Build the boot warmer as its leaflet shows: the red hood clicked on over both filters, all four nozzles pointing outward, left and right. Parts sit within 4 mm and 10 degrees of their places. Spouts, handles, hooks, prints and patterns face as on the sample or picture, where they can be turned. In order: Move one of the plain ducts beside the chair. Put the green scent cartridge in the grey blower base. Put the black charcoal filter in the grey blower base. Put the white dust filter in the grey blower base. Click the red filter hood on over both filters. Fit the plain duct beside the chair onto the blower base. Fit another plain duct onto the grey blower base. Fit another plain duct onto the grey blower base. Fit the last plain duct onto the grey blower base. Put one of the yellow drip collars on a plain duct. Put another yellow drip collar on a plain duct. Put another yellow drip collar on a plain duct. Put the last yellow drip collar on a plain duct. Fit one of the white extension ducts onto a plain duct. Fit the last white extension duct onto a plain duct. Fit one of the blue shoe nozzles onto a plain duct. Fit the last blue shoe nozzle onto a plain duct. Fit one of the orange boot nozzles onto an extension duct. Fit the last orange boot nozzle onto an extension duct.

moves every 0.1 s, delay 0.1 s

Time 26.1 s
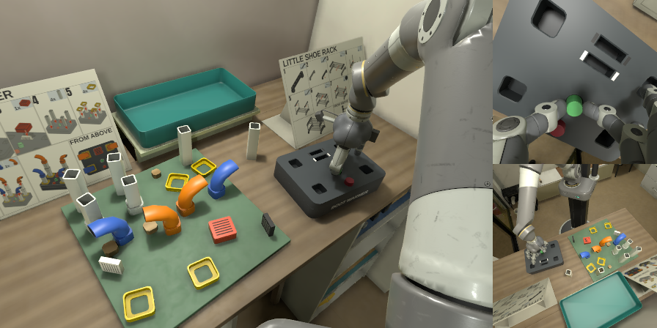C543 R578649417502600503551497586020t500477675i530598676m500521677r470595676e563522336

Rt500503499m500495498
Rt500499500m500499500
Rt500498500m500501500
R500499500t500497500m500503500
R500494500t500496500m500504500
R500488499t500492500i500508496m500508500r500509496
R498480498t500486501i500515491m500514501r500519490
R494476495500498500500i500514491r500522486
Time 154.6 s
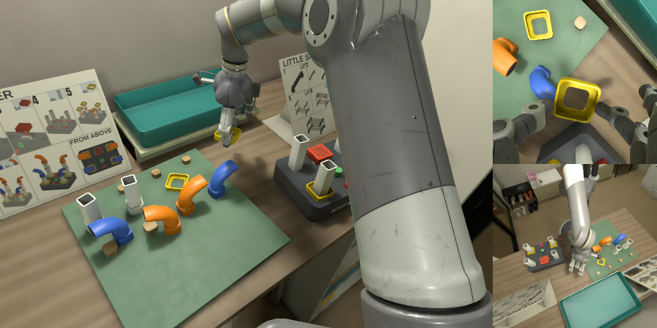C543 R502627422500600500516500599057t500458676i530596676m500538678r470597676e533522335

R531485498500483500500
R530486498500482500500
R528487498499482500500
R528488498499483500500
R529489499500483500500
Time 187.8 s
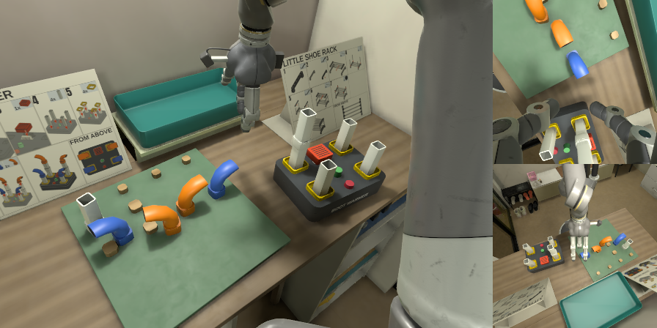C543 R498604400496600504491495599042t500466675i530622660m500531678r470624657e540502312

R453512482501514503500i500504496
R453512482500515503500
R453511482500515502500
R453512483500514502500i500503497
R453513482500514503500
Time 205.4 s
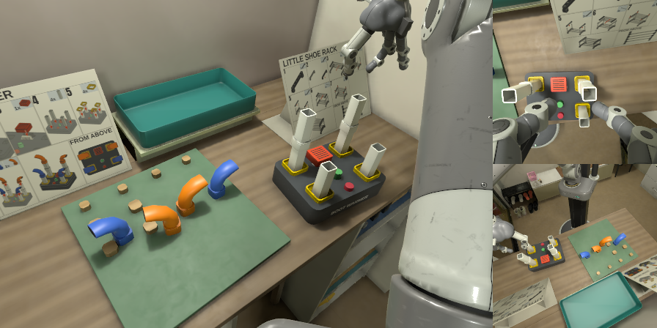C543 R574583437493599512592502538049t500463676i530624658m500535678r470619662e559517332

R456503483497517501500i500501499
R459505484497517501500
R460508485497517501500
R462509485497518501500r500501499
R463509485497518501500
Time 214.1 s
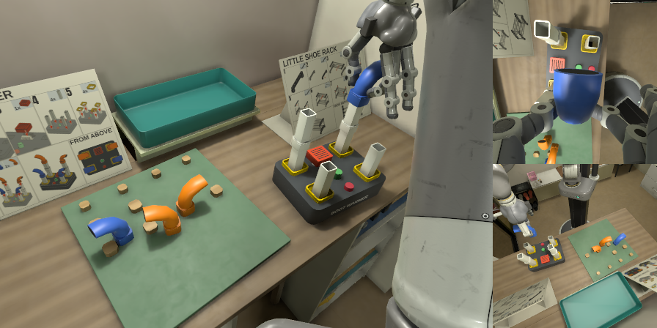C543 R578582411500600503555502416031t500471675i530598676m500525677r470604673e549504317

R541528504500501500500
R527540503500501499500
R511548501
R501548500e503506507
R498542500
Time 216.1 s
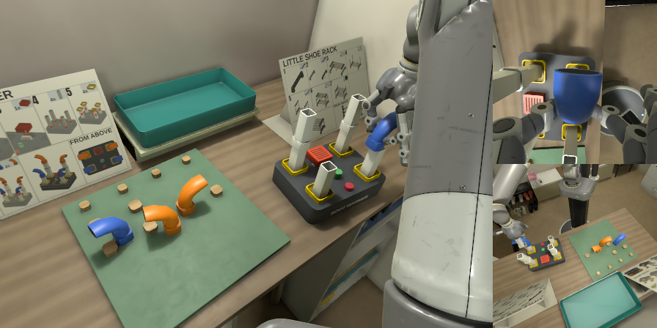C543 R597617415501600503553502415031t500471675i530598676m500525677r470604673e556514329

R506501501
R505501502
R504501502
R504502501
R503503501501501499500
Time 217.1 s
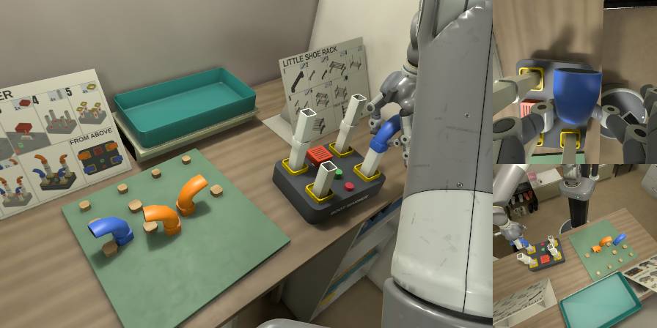C543 R600620416501600503553502415031t500471675i530598676m500525677r470604673e557516331

R500507500
R500507500
R500507500
R500508500
R500508500
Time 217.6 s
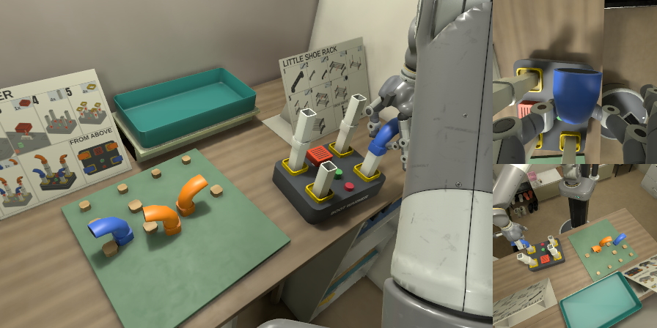C543 R600622416501600503553502415031t500471675i530598676m500525677r470604673e557517332

R500508500
R500508500
R500508500
R500508500
hold
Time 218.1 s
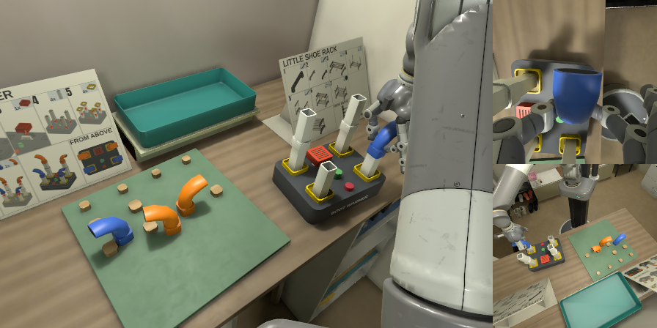C543 R600625416501600504553502415031t500471675i530598676m500525677r470604673e557518333

hold
R500504500t500508498m500489497
R500501500500500500500t500499500m500499500
R501500500t500498500m500501500
Rt500497500m500502500
Rt500497500m500503500
R500499500t500492500i500508496m500509500r500506496
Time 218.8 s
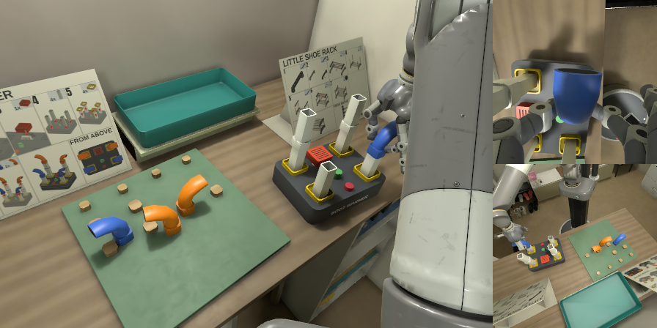C543 R600624416502600504553502415036t500468675i530598676m500528677r470604673e557517333

R500491500i500515491m500509501r500510493
R500481500i500514491r500514489
R500472500i500516488r500514489
R500466500i500513490r500511491
R499458500i500510492m500501500
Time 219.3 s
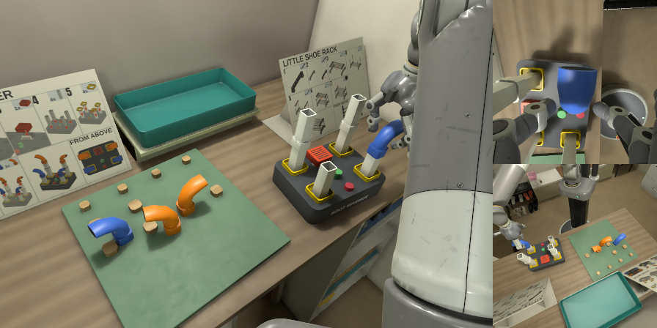C543 R600613416502600504553502415052t500461675i530619662m500537678r470621660e556514329

R498453499i500505495r500503497
R488455496
R476463492i500502498r500501499
R462477488499499501500i500503497
R452491486498498501500i500503497
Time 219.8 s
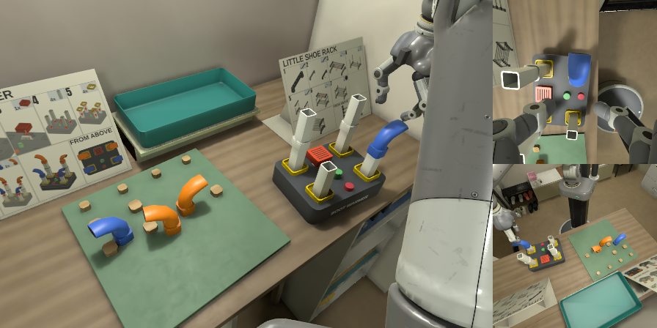C543 R593592413502600504553503415053t500461675i530620661m500537678r470624657e552506320

R449501485498498501500i500505496
R449505485498498501500i500503497
R449507484498498501500
R449509484499498501500i500505496
R450510485499498502500i500503497
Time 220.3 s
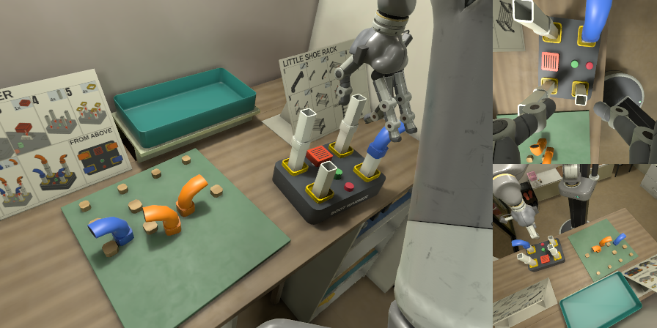C543 R562595403500600502556501417053t500461675i530620661m500537678r470624657e543500308

R450511485498498502500
R450512485498497501500i500505496
R450513485498497501500i500503497
R451513485499498502500
R451513485499498502500i500505496
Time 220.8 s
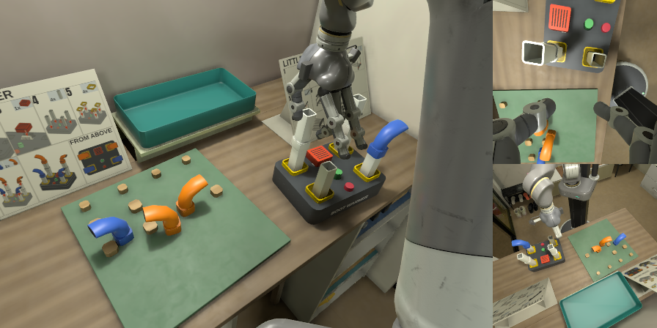C543 R537600394498600499560500420053t500461675i530620661m500537678r470624657e537497302

R451513485498497501500i500503497
R450513485498497502500
R450514485499497502500i500505496
R451513484499498502500i500503497
R451513484499498502500
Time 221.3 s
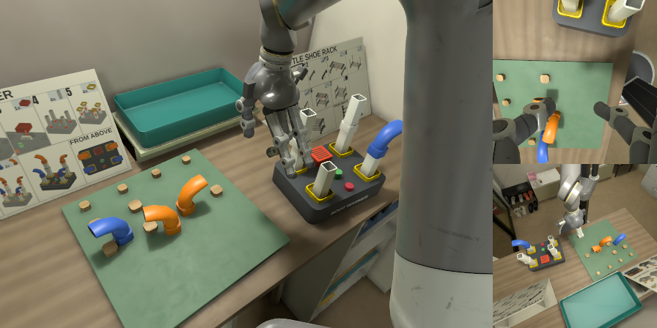C543 R510608385495600496563500423053t500461675i530620661m500537678r470624657e531497299

R450514485498497501500i500505496
R450514485499497501500i500505496
R451513485499498502500
R451513484499498502500i500504496
R451514485499498502500i500502498
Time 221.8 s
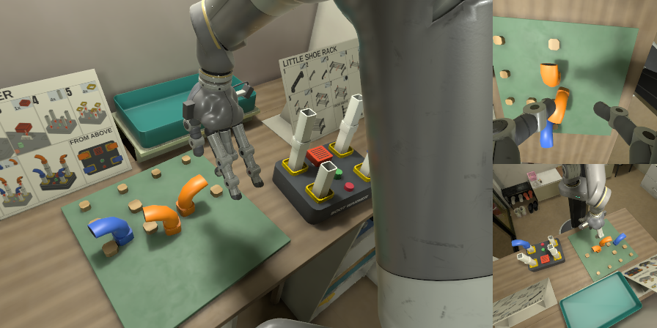C543 R480616374493600493567499426053t500461675i530623658m500537678r470624657e522500300

R451516485499498502500
R452516486499498502500
R452516485499498502500
R452517485500498501500
R454518486500498501500
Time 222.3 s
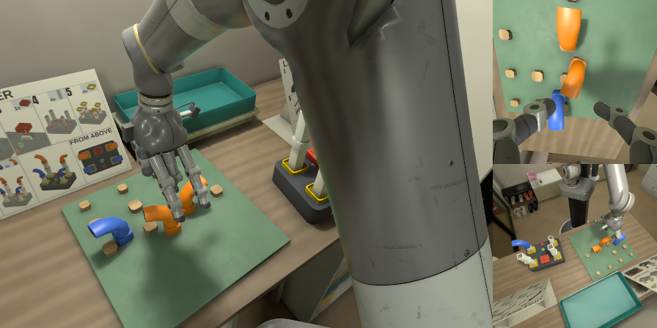C543 R456625366492599491569499428053t500461675i530625657m500537678r470624657e509507303

R458519487500499502500
R466519490500499502500
R474517492
R483515494
R491513497
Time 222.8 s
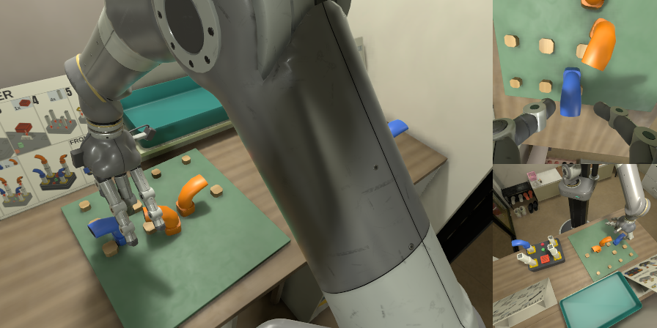C543 R436636359491599490571500430053t500461675i530625657m500537678r470624657e499514305

R497507499
hold
hold
hold
hold
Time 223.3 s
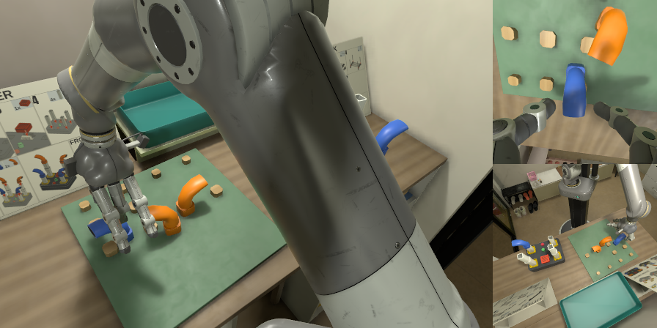C543 R435637359490599491571500430053t500461675i530625657m500537678r470624657e498515305

R501505500
R501510500499499500500
R500516500
R500519501
R501520500
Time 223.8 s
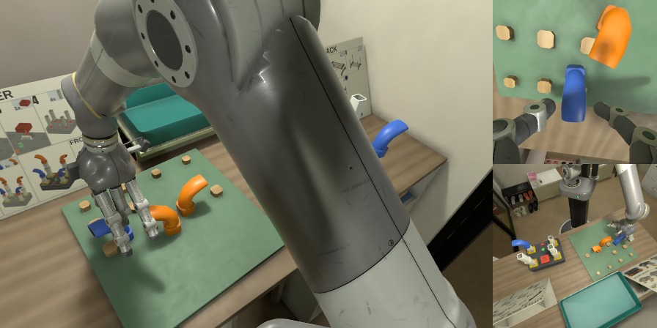C543 R435643359490599489572499430053t500461675i530625657m500537678r470624657e496518307

R501518500
R500514499
R500510500
R500504500
hold
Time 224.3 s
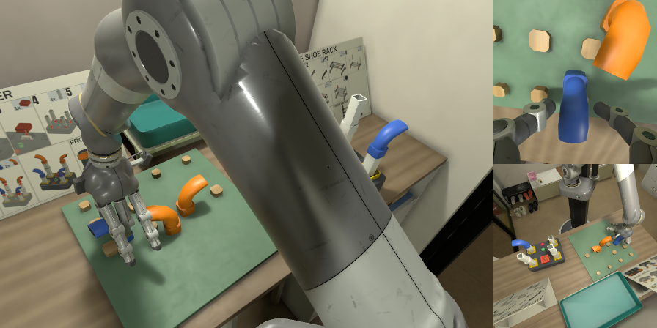C543 R435651359491599489572499430053t500461675i530625657m500537678r470624657e494521309

hold
Rt500508500m500492500
Rt500511500m500488500
Rt500501500m500499500
Rt500505499i500498502m500493498r500498502
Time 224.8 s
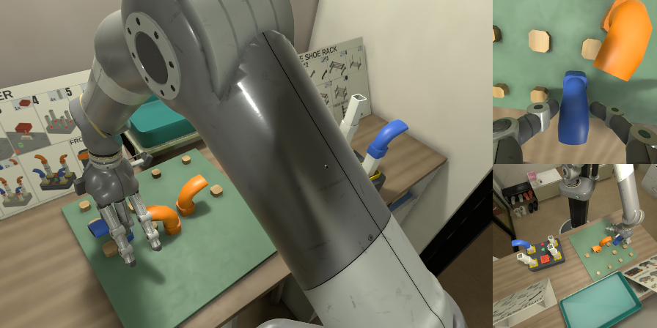C543 R435651359490599490572500430039t500467676i530625657m500530678r470624657e494521309

Rt500510498i500493506m500485496r500494505
Rt500517495m500476492r500493506
Rt500515496i500492506r500492506
Rt500515496i500492506m500478493r500492506
Ri500492506r500492506
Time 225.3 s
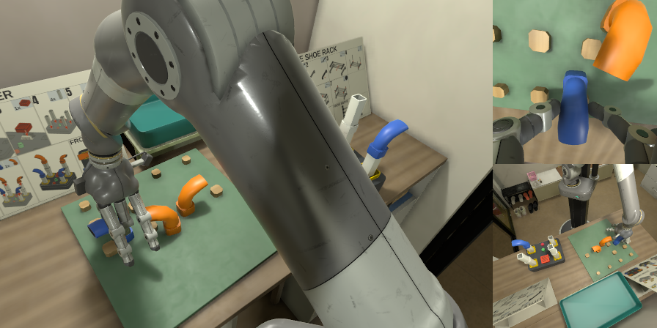C543 R435651359490599490572500430035t500469675i530615665m500527677r470615664e494521309

Ri500492505r500492505
Ri500492505r500492505
Ri500492505r500492505
Ri500492505r500492505
R500496500i500492504r500492504
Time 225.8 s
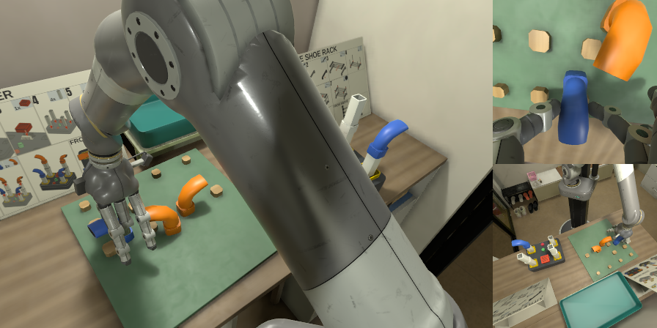C543 R435651359490599490572500430035t500469675i530603673m500527677r470603672e494521309

R500488500i500495502r500493503e506494499
R501479500
R501472500i500496501r500496502
R501465500
R501457500
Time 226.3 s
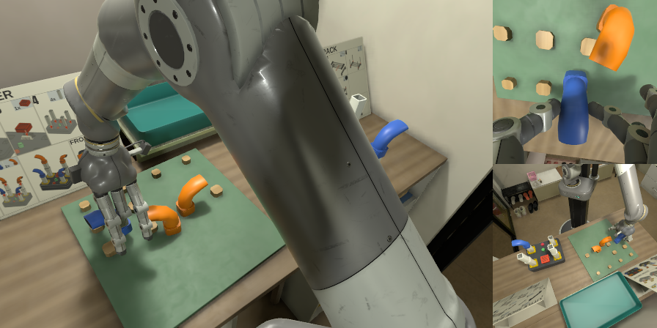C543 R435638359490599490572500430035t500469675i530595676m500527677r470595676e499515306

R508455501
R521457504500501500500
R533464508
R541471510499502500500
R545478510499503500500
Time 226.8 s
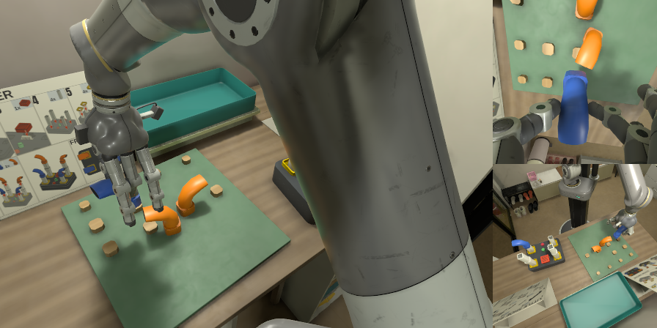C543 R448617362489599490570500429035t500469675i530594676m500527677r470594676e511504300

R548483511500503500500
R549486511500503499500
R550488511500503499500
R550490511500503500500
R550490511500504500500
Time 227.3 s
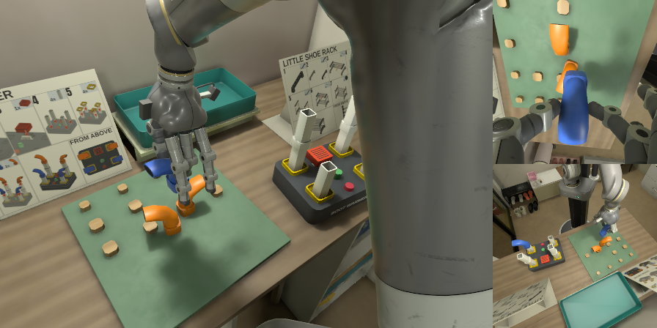C543 R478609370488599491565501424035t500469675i530594676m500527677r470594676e524498296

R550491511500504500500
R550493511499504499500
R550494511499504499500
R550495512500504500500
R550495511500504500500
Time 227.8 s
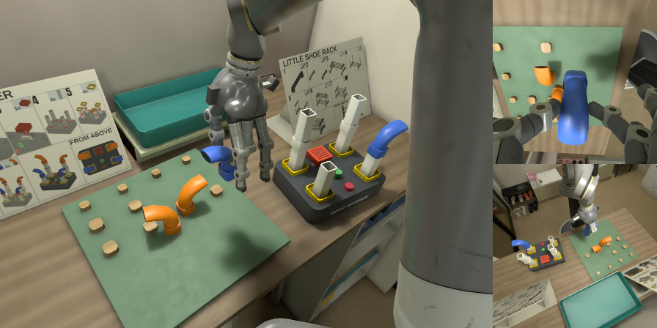C543 R503605376487599492560501420035t500469675i530594676m500527677r470594676e533495295

R551495511500504500500
R551496512500504500500
R550497512500504500500
R550497511500503499500
R551498511500503499500
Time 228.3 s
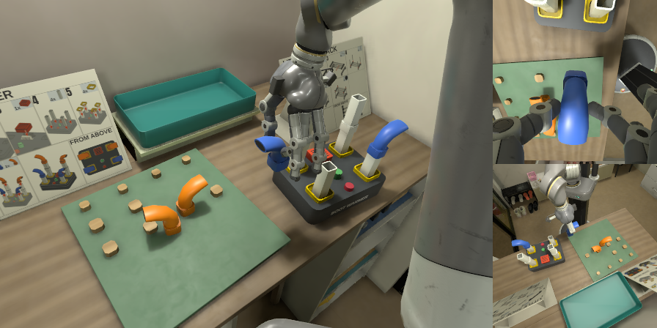C543 R533603384487599493554501416035t500469675i530594676m500527677r470594676e539495298

R549500511500503500500
R547503511500503500500
R540506509
R532508507501502500500
R522510505
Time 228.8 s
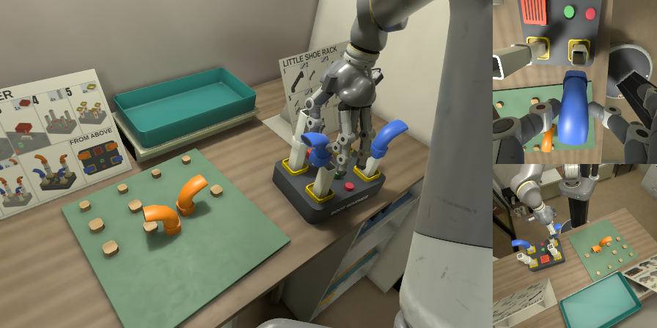C543 R554605390486599494550502413035t500469675i530594676m500527677r470594676e544498306

R512511502
R504510501
hold
hold
hold
